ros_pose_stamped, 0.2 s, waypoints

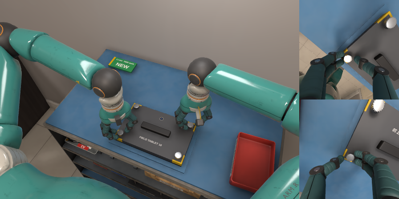R 475 -104 53, -1 0 -100, -46 89 0, 24, tips 0 -21 146, 12 20 146, -12 20 147. L 359 95 53, 1 -1 -100, 69 -73 1, 23, tips 0 21 145, 12 -20 146, -12 -20 146. Base. Camera 64 -163 700, 55 27 -79, 41 -91 -4
right_pose: {position: {x: 0.4752, y: -0.1041, z: 0.0531}, orientation: {x: 0.239, y: -0.971, z: -0.001, w: 0.003}}
right_gripper: {position: 0.0239}
right_thumb: {thumb_x: 0.0000, thumb_y: -0.0209, thumb_z: 0.1456}
right_index: {index_x: 0.0115, index_y: 0.0201, index_z: 0.1464}
right_middle: {middle_x: -0.0115, middle_y: 0.0202, middle_z: 0.1466}
left_pose: {position: {x: 0.3593, y: 0.0946, z: 0.0526}, orientation: {x: 0.929, y: 0.371, z: 0.003, w: 0.005}}
left_gripper: {position: 0.0231}
left_thumb: {thumb_x: 0.0000, thumb_y: 0.0205, thumb_z: 0.1451}
left_index: {index_x: 0.0115, index_y: -0.0197, index_z: 0.1464}
left_middle: {middle_x: -0.0115, middle_y: -0.0197, middle_z: 0.1465}
base: {forward: 0.0000, left: 0.0000, turn_left: 0.000}

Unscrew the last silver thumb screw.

right_pose: {position: {x: 0.4732, y: -0.1044, z: 0.0531}, orientation: {x: -0.008, y: -1.000, z: 0.001, w: 0.004}}
right_gripper: {position: 0.0243}
right_thumb: {thumb_x: 0.0000, thumb_y: -0.0207, thumb_z: 0.1455}
right_index: {index_x: 0.0115, index_y: 0.0200, index_z: 0.1464}
right_middle: {middle_x: -0.0115, middle_y: 0.0198, middle_z: 0.1465}
left_pose: {position: {x: 0.3582, y: 0.0934, z: 0.0528}, orientation: {x: 0.992, y: 0.129, z: 0.005, w: 0.002}}
left_gripper: {position: 0.0239}
left_thumb: {thumb_x: 0.0000, thumb_y: 0.0204, thumb_z: 0.1451}
left_index: {index_x: 0.0115, index_y: -0.0191, index_z: 0.1469}
left_middle: {middle_x: -0.0115, middle_y: -0.0190, middle_z: 0.1464}
base: {forward: 0.0001, left: 0.0001, turn_left: 0.000}
